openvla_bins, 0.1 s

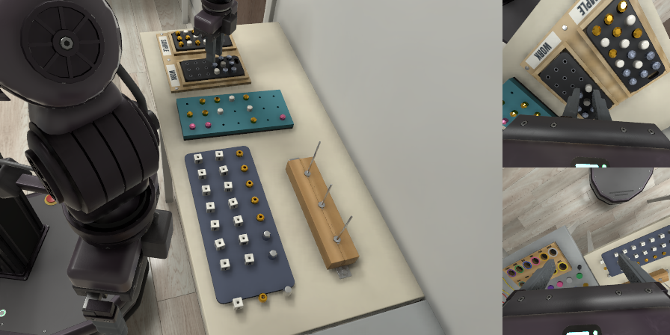R -128 110 442, -12 59 80, 8 -80 60, 110. L -89 -273 990, -11 59 80, 48 -67 57, 21. Base. Camera 693, 12 -59 -80

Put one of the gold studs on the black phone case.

128 128 128 128 128 128 255 137 139 120 128 129 129 50 128 128 128
